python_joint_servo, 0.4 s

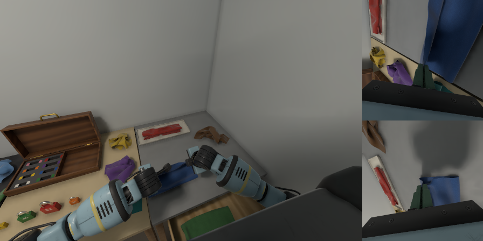R joints 28 30 -38 108 17 -77 128, 482 -195 873, 56 5 -83, -83 -7 -56, 3. L joints 51 13 -75 98 11 -91 -12, 456 21 872, 57 6 -82, -82 -7 -57, 3. Torso joints 519. Base. Head -17 37. Camera 92 -26 1457, 76 -24 -60, -30 -96 0
right.servo_j([0.497, 0.521, -0.670, 1.888, 0.292, -1.351, 2.239])
right.gripper.move(0.003)
left.servo_j([0.891, 0.234, -1.303, 1.706, 0.201, -1.580, -0.202])
left.gripper.move(0.003)
torso.move(0.519)
base.move(0.000, 0.000, 0.000)
head.move(-0.300, 0.650)

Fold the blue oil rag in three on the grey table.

right.servo_j([0.320, 0.568, -0.668, 1.978, 0.076, -1.154, 2.331])
left.servo_j([0.821, 0.246, -1.422, 1.757, -0.052, -1.578, -0.079])
